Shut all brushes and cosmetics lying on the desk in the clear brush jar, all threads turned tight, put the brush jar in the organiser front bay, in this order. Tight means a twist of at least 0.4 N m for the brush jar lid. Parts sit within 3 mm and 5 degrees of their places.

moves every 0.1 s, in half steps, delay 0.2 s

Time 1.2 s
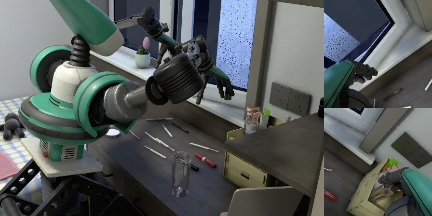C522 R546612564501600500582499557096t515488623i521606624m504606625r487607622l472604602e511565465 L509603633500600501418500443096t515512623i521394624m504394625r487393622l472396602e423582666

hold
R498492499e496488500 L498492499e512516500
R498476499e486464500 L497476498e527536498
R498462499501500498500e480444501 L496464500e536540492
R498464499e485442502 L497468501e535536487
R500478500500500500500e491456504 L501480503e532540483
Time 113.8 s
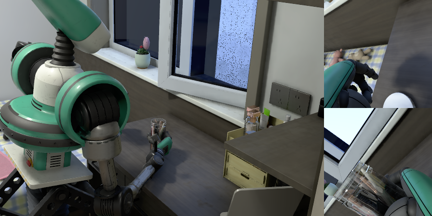C522 R498674618454496589589498546028t516521623i521569625m505559624r488564620l473578609e469667486 L448676653500600500475500403068t515506624i520400625m505445608r490460566l478461560e362598637

Lm501483500
hold
L500502500t500498501i500502501m500505501
L499512497t500492501i500508501m500509500
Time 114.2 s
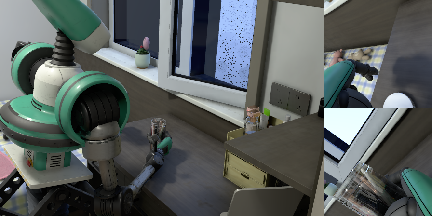C522 R498674618454496589589498546028t516521623i521569625m505559624r488564620l473579609e469667486 L448676653500600500475500403096t515512623i523394624m506395625r490460566l478461560e362598637

L497526493m500499500
L497540493t500493502i500503501m500501500r500500499l501499499
L497546493t500500501i500501500m500502500r500500501
L498544496t500499500i500504500m500504500
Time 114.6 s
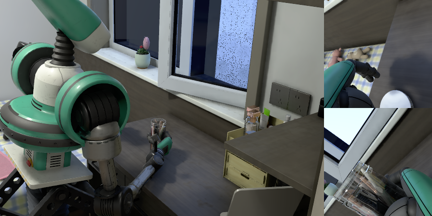C522 R498674618454496589589498546028t516521623i521569625m505559624r488564620l473579609e469667486 L448678652500600500475500403091t515507624i523402626m506401626r490460566l478461560e363599637

L501536498i500503499m500504500r500500501
L501528498i500502499m500504499l500501501
L500520500t500498500m500503500
L500510500t500497500i500502500r500500499l500501500
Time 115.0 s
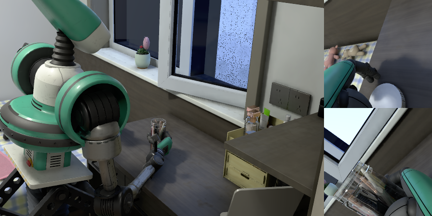C522 R498674618454496589589498546028t516521623i521569625m505559624r488564620l473579609e469667486 L448688651500600500475500403084t515503625i523405625m506403626r490460567l479460559e366601639

Lt500492501i500505501m500503500r500500497l500500498
Lt500501500i500500501m500500499r500500499l500499500
Lt500501499i500499500m500500499r500500501
Lt500501499i500502499m500503500l500500501
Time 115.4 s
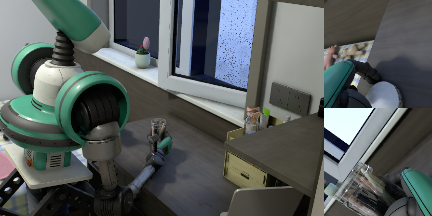C522 R498674618454496589589498546028t516521623i521569625m505559624r488564620l473579609e469667486 L448690651500600500475500403076t515498625i523408626m506407625r490460565l479461559e367601639

Rt499528493i500483495m500492496r500495499l501498500 Lt500498500i500503500m500506501
Lt500495500i500505500
Li501506500m500505500
Li500504500m500505500
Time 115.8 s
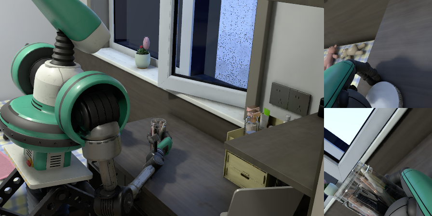C522 R498674618454496589589498546028t516521623i521568624m505559624r488564621l473578609e469667486 L448690651500600500475500403074t516499625i523409625m506410625r490460566l479461560e367601639

Lt499496500i500505500m500505500
Lt499496500i500505500m500505500
Lt500501500m500500499
Lt500493500i500502500m500503499r500500499
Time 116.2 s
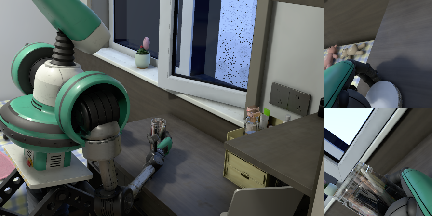C522 R498674618454496589589498546027t516521622i522568624m504559624r488564621l474578609e469667486 L448690651500600500475500403066t515495625i524415625m506415625r490460566l479461560e367601639

Lt502476498i499509499m500510498r500500497l500500498
Lt503461493i499516498m500517496l501500497
Lt503459492i498520498m500520496r500500497
L500498500t503458491i498522497m499522495r500500497l501499497
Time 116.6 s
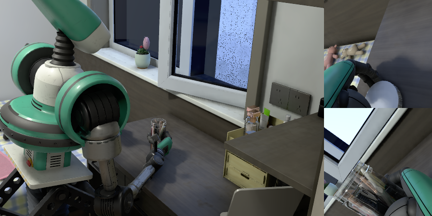C522 R498674618454496589589498546027t516521622i522568624m504559624r488564621l474578609e469667486 L448690651500600500475500403062t515494624i524416625m506416625r490460565l479461559e367601639

L500490500i498523497r500500497
L502476497t503458490r500500497l500500498
L511454490500496500500m500521495r500500497l500500498
L524432482500490500500
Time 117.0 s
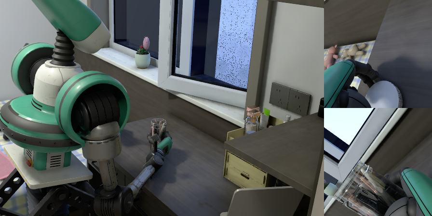C522 R498674618454496589589498546027t516521622i522568624m504559624r488564621l474578609e469667486 L448689651500600500475500403060t515493625i524417626m505418625r491460561l479460555e367601639

L539414473500484500500r500499497l500499498
Rt499528494i499484497r500494498l499498500 L550406463500480500500e552484522
L554402456498478499500
L558402454498476499500r499499499l500499499
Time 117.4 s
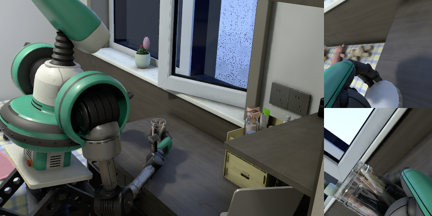C522 R498674618454496589589498546027t516521623i522568624m504559624r488564621l474578609e469667486 L454674647500600500483500401060t515492624i524417626m506417625r491460558l479460553e369600640

L563412450499476502500
Ri499482495r501494498 L571426446499476502500
L583444437498474499500r500498499l500499499e631474504
L590462430498474499500e644454488
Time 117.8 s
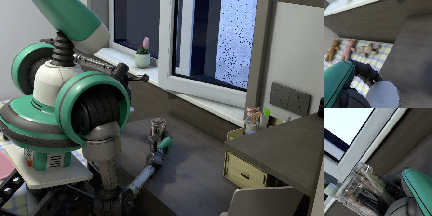C522 R498674618454496589589498546028t516521623i521569625m504559624r488564621l473578608e469667486 L466654637500600500501500400060t515492624i524417626m506417625r490459557l478459552e386596645

L592472428499474502500e647438468
L590478430499474502500e634442455
L581488438498478499500e609448449
L565502447498484499500e585460450
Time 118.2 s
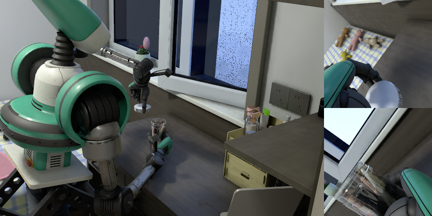C522 R498674618454496589589498546028t516520623i521568624m504559624r488564620l473578608e469667486 L485646623499600500521500402060t515492624i524417626m506417625r490457556l478458551e415587642

L550510459500488500500e564472456
L538518470500492500500e552480460
L526518479500496500500e532486473
L518510488499498497500e518490483
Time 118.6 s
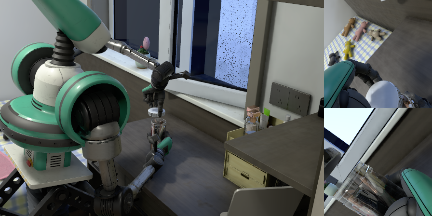C522 R498674618454496589589498546028t516521623i521568624m504559624r488564620l473578608e469667486 L498647613499600500533500406060t515492624i524417626m506417625r490457556l478458551e436578631

L509506494498498499500
hold
hold
hold
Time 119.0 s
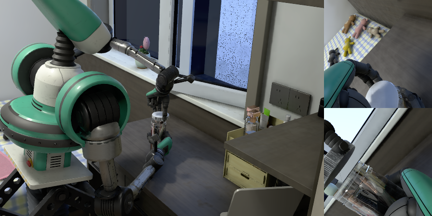C522 R498674618454496589589498546028t516521623i521568624m504559624r488564620l473578608e469667486 L501649611500600500535500406060t515492624i524417626m506417625r490457556l478458551e441576627

L496504502497500498500
L491508506492500497500
L489512510489500495500
L489514510487500494500
L493512507491500496500
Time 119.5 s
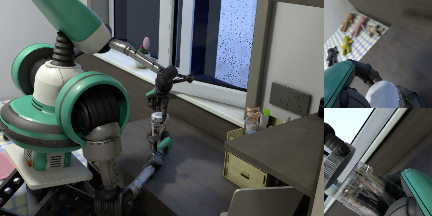C522 R498674618454496589589498546028t516520623i521568624m504559624r488564620l473578608e469667486 L501650611501600497535497407060t515492624i524417626m506417625r490457556l478458551e439577628

L497510501
L502506494
L503504492
L503502492502500501500
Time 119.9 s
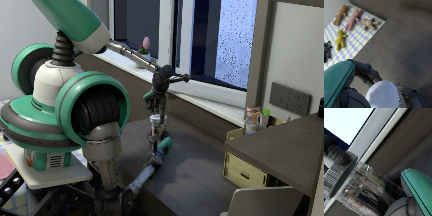C522 R498674618454496589589498546028t516521623i521568624m504559624r488564620l473578608e469667486 L499653612504599490535490407060t515492624i524417626m506417625r490457556l478458551e436578632

L504502491505500503500t502458490
L504504491511500505500
L502506494514500504500
L501508498509500504500
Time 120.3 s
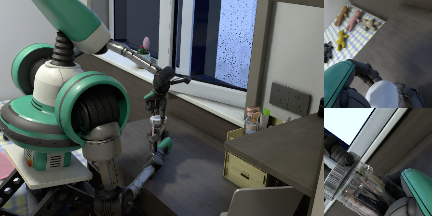C522 R498674618454496589589498546028t516520623i521568624m504559624r488564620l473578608e469667486 L500653611503600493535492407060t515492624i524417626m506417625r490457556l478458551e438579630

L499510502
L499510502
L499508502500500500500
hold
